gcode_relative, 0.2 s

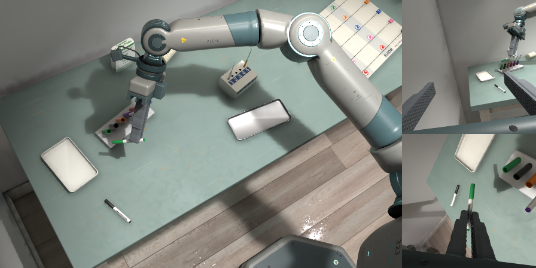R 754 -212 136, 0 61 -79, -16 -78 -60, 8. L 616 278 227, 69 -72 -9, -72 -69 -4, 128. Camera 645 231 1133, -4 -45 -89, -97 -21 15

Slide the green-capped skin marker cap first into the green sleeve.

T1 G91 G1 X9.9 Y-4.5 Z1.2 A2.6 B8.3 C-11.9 S0.2
